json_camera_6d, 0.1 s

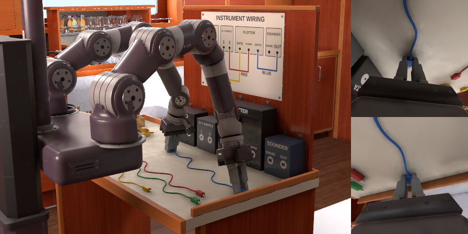R 191 208 1488, 17 98 -9, 89 -11 44, 16. L -18 115 1895, -15 85 51, -89 11 -44, 16. Base. Camera 1398, -1 -97 -23
{"right": {"position": [0.191, 0.208, 1.488], "rotation": [-0.420, 0.154, 0.894, 0.892, -0.110, 0.438], "gripper": 0.016}, "left": {"position": [-0.018, 0.115, 1.895], "rotation": [0.430, 0.523, -0.736, -0.890, 0.108, -0.443], "gripper": 0.016}, "base": [0.000, 0.000, 0.000]}

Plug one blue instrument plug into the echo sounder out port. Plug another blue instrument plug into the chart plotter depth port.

{"right": {"position": [0.191, 0.195, 1.485], "rotation": [-0.424, 0.155, 0.893, 0.890, -0.111, 0.442], "gripper": 0.000}, "left": {"position": [-0.018, 0.101, 1.892], "rotation": [0.430, 0.523, -0.736, -0.890, 0.109, -0.442], "gripper": 0.000}, "base": [0.000, 0.000, 0.000]}
